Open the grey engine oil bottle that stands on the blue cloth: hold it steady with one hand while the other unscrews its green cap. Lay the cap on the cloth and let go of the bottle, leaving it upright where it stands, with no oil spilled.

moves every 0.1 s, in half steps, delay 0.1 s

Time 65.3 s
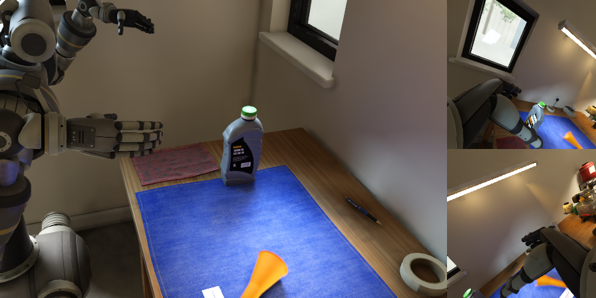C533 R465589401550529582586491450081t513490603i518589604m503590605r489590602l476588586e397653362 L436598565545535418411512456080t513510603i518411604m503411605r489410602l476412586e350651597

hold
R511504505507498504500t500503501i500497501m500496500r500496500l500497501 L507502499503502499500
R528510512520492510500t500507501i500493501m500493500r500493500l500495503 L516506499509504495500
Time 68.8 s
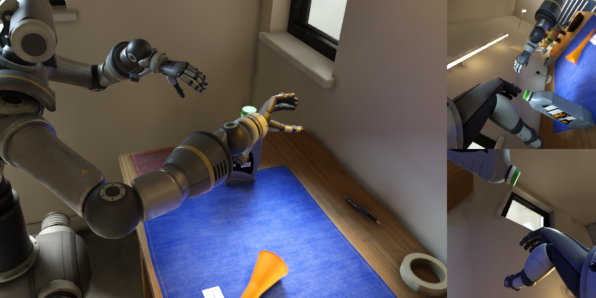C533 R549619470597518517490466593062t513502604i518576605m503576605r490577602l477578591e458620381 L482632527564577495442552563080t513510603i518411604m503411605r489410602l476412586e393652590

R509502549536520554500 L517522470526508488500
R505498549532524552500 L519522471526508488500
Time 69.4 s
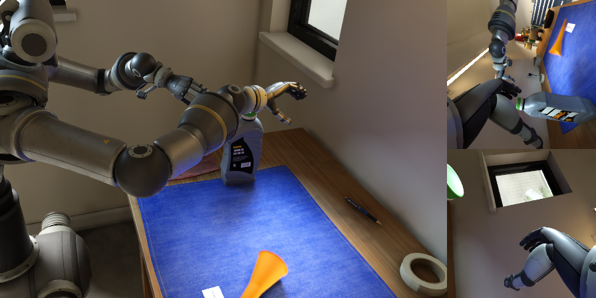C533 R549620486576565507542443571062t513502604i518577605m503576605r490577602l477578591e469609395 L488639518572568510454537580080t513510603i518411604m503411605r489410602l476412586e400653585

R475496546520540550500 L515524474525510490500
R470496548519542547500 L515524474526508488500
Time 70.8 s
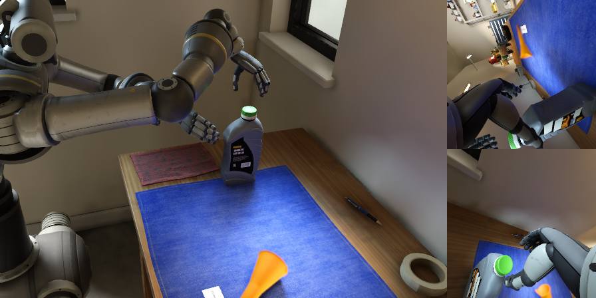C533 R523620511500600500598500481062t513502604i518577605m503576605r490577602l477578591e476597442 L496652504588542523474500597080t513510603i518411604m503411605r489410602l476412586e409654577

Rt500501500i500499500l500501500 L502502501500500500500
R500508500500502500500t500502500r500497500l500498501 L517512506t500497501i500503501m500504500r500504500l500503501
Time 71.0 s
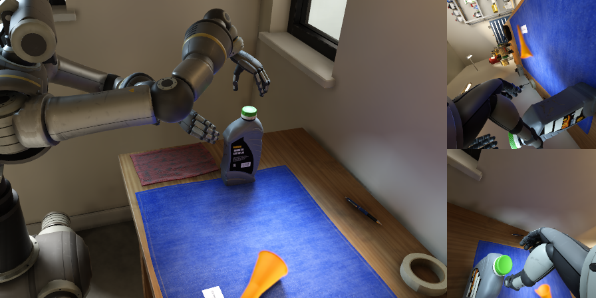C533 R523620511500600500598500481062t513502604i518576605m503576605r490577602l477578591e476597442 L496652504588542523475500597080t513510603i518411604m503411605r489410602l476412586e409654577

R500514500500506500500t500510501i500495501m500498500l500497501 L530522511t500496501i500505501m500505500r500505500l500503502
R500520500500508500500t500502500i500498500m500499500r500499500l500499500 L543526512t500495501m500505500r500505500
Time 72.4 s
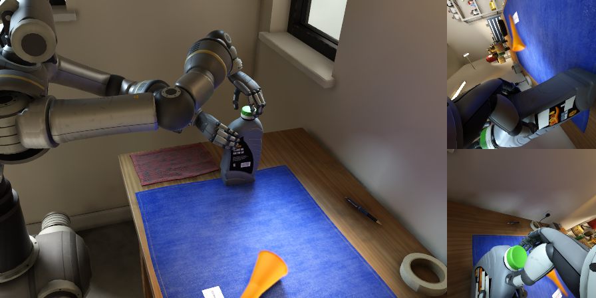C533 R523636511500600500590500457055t513506605i518573605m503573605r490574602l477574592e477605446 L512660508588542523475500597056t513491604i518421605m503422605r490422602l477425591e413653574

Lt500499500i500501500l500499500
Lt501481498i500510501m500505500r500503500
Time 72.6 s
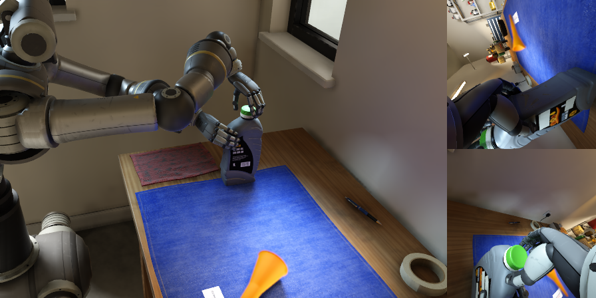C533 R523636511500600500590500457055t513506605i518573605m503573605r490574602l477574592e477605446 L512660508588542523474500597057t513491605i518421605m503422605r490423602l476428591e413653574

Lt503464490i499520500m500511499r500505500
Rt500501500i500498500m500498500r500498500l500500499 Lt505455481i499526498m500515498r500508500l501503501
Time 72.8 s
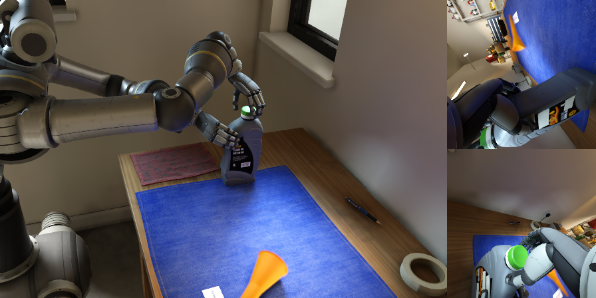C533 R523636511500600500590500457055t513506605i518573605m503573605r490574602l477574592e477605446 L512660508588542523474500597052t513487605i518423606m503423605r490423602l476424591e413653574

R502502501t500504500i500494500m500495500r500495500l500497500 L500502500t504457481l500504501
R505504503m500495500r500495500l500497500 L500504500t504456480i500528496m500517497r500508500l500506501
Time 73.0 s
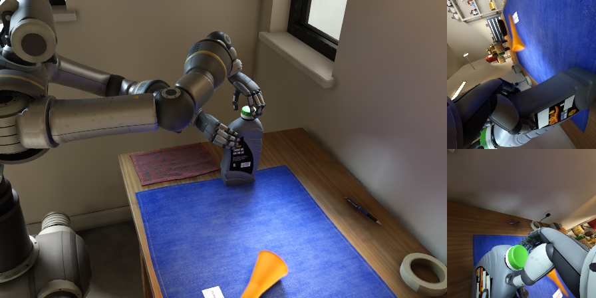C533 R523636511500600500590500457054t513506605i518572605m503572605r490573602l477572592e477605446 L512660508588542523474500597050t513486604i517424606m503423605r489423602l477424591e413653574

Rt500504500i500495500m500495500r500495500l499500499
R502504501500498500500t500504500i500501500m500495500r500495500l499502498 L500506500r501508500
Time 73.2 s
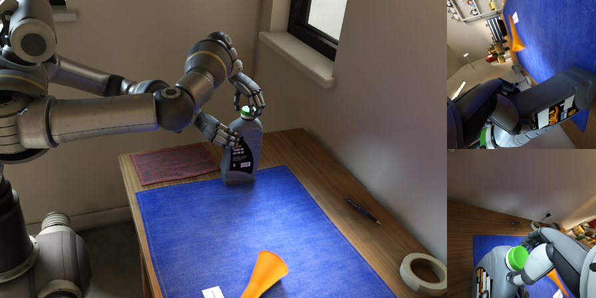C533 R523637512500600500590500457047t513509605i518569605m503569605r490570602l478568593e476605447 L512660508588542523474500597049t513486605i517424606m503424605r489424602l476426591e413653574

R500502500t500504500m500495500r500495500l499503498 Lt505455479i500526497m501515498
Rt500504500m500499500r500495500l499505498
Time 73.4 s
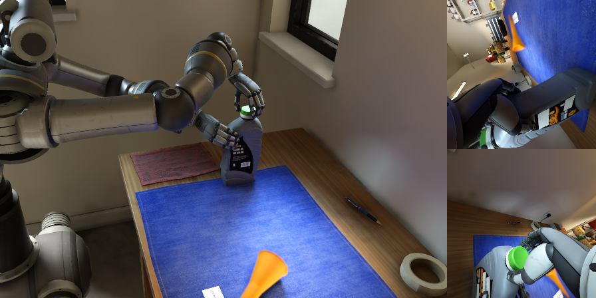C533 R523637511500600500591500458044t513511605i518569605m503566605r490567602l477569593e476605447 L512661508588542523474500597049t513487605i517425605m503425605r489425602l476426591e413653574

R501500503500498500500t500504500m500501500r500495500l500506499
Rt500504500r500495500
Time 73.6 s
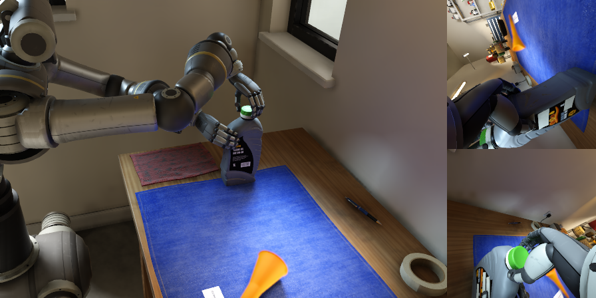C533 R523637512500600500591500458042t513513605i518570605m503566606r490563602l477572592e476605447 L512661508588542523474500597049t513487604i517425606m503425605r489424602l476426591e413653574

Rt500504500r500495500
R500500500500498500500t500504500r500495500
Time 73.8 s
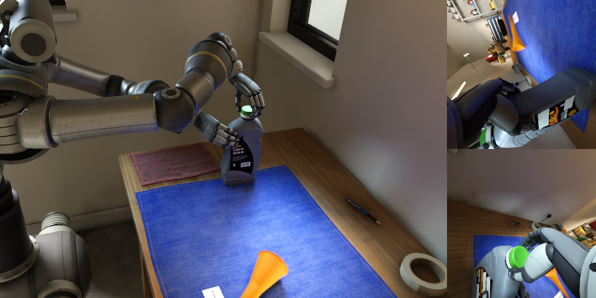C533 R523637512500600500591500458041t513515605i518570605m503567606r490560602l477575591e476605447 L512661508588542523474500597049t513487604i517425606m503425605r489424602l476426591e413653574

Rt500501500r500495500
Rt501516496i500490500m500494499r500505500l500498501
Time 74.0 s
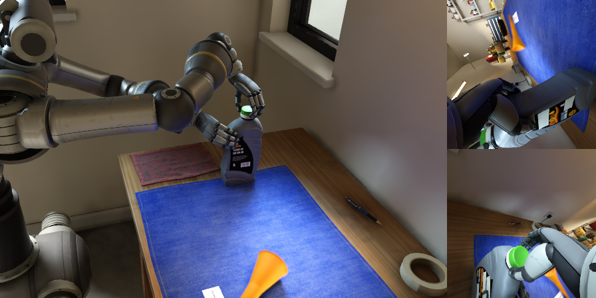C533 R523637512500600500591500459040t513516605i518570605m503568606r490558602l477575591e476606447 L512661508588542523474500597049t513487604i517425606m503425605r489424602l476426591e413653574

R502500501500498500500t503533487i500481497m500489497l500497501
Rt505544477i499475494m500485496
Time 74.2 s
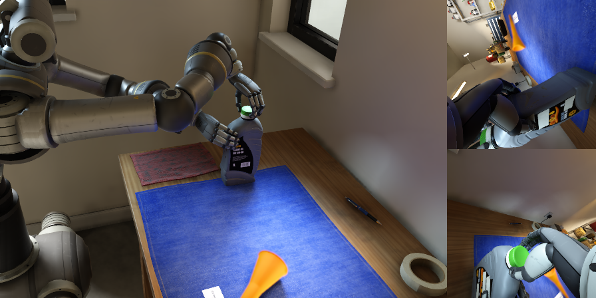C533 R523637512500600500591500459037t513518604i518568605m503567605r490560602l477575592e477606446 L512661508588542523474500597049t513487604i517425606m503425605r489424602l476426591e413653574

Rt504536484i499479496m501487497
Rt504533486i499480496r500497499
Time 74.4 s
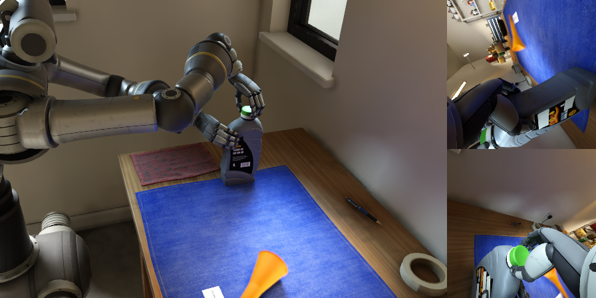C533 R523637512500600500592500460034t512520604i518568605m502567605r490563602l477572592e477606446 L512661508588542523474500597049t513487604i517425606m503425605r490424602l476426591e413653574

Rt505536482i499478495m502486496r500495499
Rt506540479i499475494m501484496l500499500
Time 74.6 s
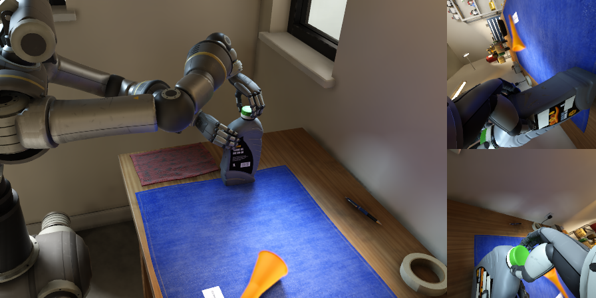C533 R523637512500600500592500460035t512520604i518568605m503567605r490561602l477572592e477606446 L512660508588542523475500597049t513487604i517425606m503425605r490424602l476426591e413653574

Rr500501500
Rm501484495r500504501
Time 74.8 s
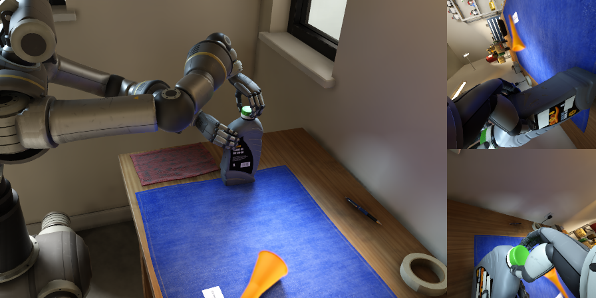C533 R523637512500600500592500460034t513521604i518568605m502567605r490559602l477572592e477606446 L512660508588542523475500597049t513487604i517425606m503425605r490424602l476426591e413653574

R502500501500498500500r500503501
R502500501500488500500r500499500
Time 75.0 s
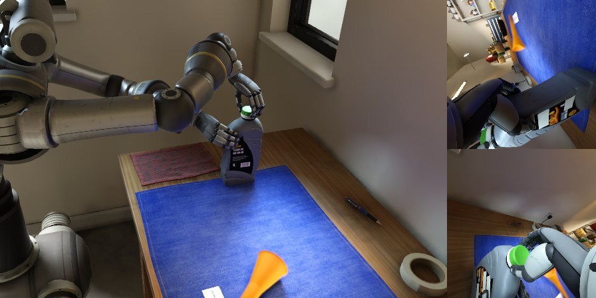C533 R523637512500600500592500460034t513521604i519568605m502567605r490562602l477571592e477606446 L512660508588542523475500597049t513487604i517425606m503425605r490424602l476426591e413653574

R503500499500476500500
R503500499500464500500
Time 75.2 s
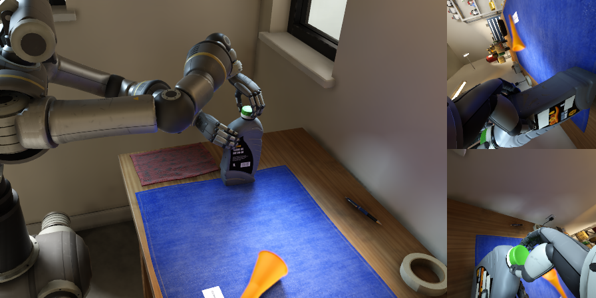C533 R523637512500600500594500466034t514521604i518568605m502567605r490561602l477571592e477606445 L512660508588542523474500597049t513487604i517425606m503425605r489424602l476426591e413653574

R503500499500456500500t503540479r500501500
R502500501502452501500e503500457
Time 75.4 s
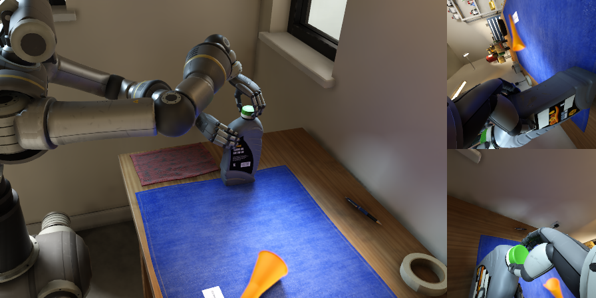C533 R523637512500600500598500479033t518521604i518568605m502566605r490560602l477571592e477606442 L512660508588542523474500597049t513487604i517425606m503424605r489424602l476426591e413653574

R504500502502454501500
R504500502500470500500t495539479i500474493m503488497r500499500
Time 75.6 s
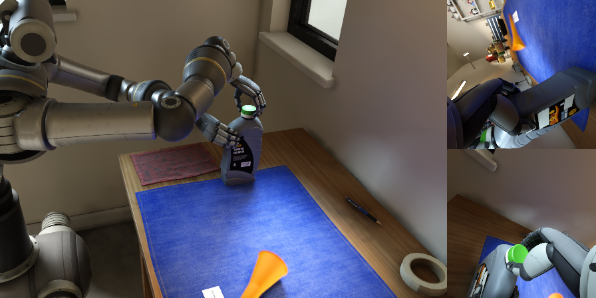C533 R523637511500600500600500495032t522521604i517568605m501564605r490561602l477571592e477606438 L512660509588542524474500596049t514487604i517425606m503425605r489425602l476426592e413653574

hold
R501500503500494500500t490539479
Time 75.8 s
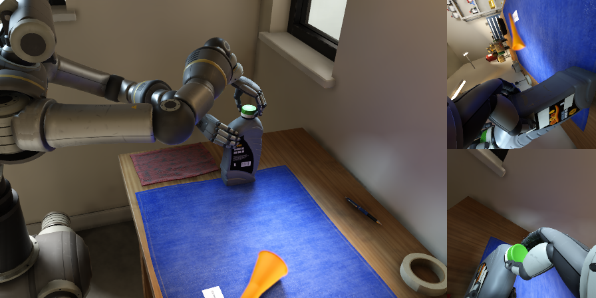C533 R523637511500600500600500503032t524521604i516568605m501564604r490561602l477571592e478607435 L512660509588542524473500596049t514487604i517425606m503425605r489425602l476427592e413653573

Rt489539479r500501500
hold
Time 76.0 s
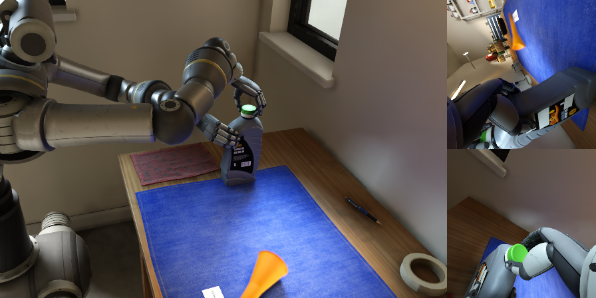C533 R523637511500600500600500504032t524521604i516568605m501564605r490560602l477571592e478607435 L512660509587542524473500596049t514487604i517425606m503424605r489425602l476427592e413653573

R504500502500494500500t487539479
R503500504500482500500r500499500
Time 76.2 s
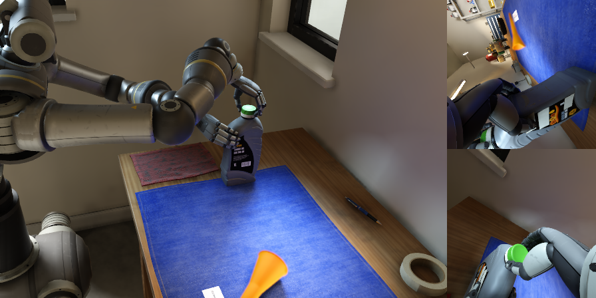C533 R523637511500600500600500504032t524521604i516568605m501564605r490561602l477571592e478607435 L512660509587542524473500596049t514486604i517424606m503424605r489425602l476427592e413653573

R503500504502466501500
R504500502502454501500 Lt503455480m501516498l502504501
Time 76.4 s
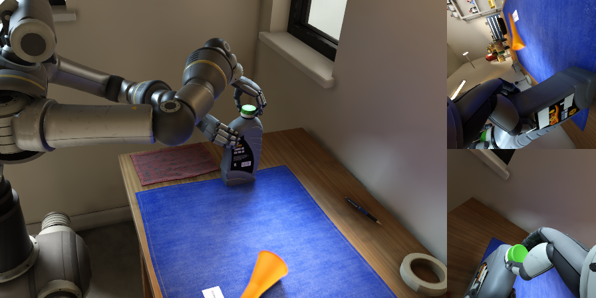C533 R523637512500600500599500510032t523521604i515567605m501564605r490561602l477571592e478607434 L512660509587542525473500596049t514486604i517424606m503424605r489425602l476427592e413654573

R504500502500446500500m504488496r500501500
R502500501500442500500
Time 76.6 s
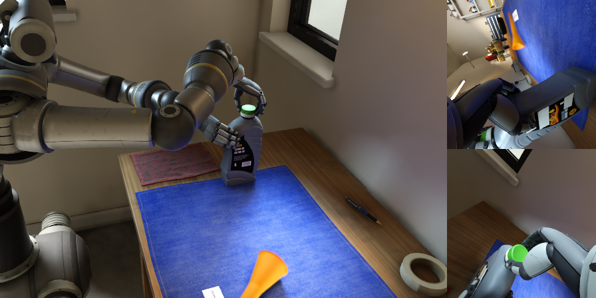C533 R523637512500600500597500526030t526522603i514567605m502563605r490560602l477571592e478608431 L512660509587542525473500596049t515486604i517424606m503424605r489425602l476427592e413654573

R502500501500444500500e499504470
R502500501500462500500t483538479i504474493r500499500 Lt501456480i501528496l502503500
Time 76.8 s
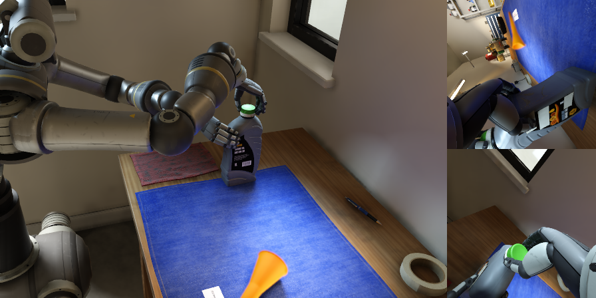C533 R523637512500600500590500543029t530524603i514567605m502562604r490561602l477571592e478609428 L512660509587542525472500596049t515486604i517424606m503424606r489425602l476427592e413654573

hold
hold
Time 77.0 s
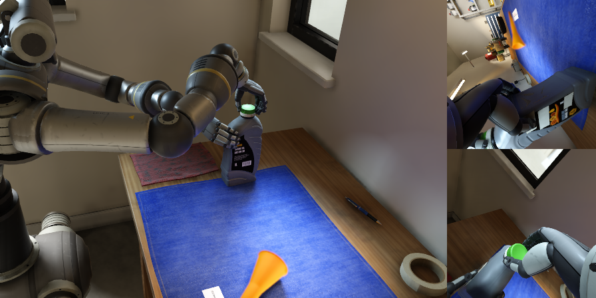C533 R523637512501600500586499551028t531524602i514567605m502562604r490561602l477571592e477609426 L512660509587542526472500596049t515486604i517424606m503425606r489425602l476427592e413654573

Rm503490497r500501500
R501500503501490503500
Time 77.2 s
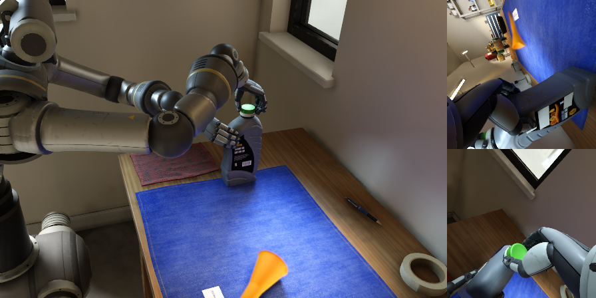C533 R523637512501600500586499551028t531524602i514567605m502562604r490560602l477571592e477609426 L512660509587542526472500596049t515486604i517424606m503425606r489425602l476427591e413654573

R500500504501476503500 Lt500456480
R500500504501464503500r500499500
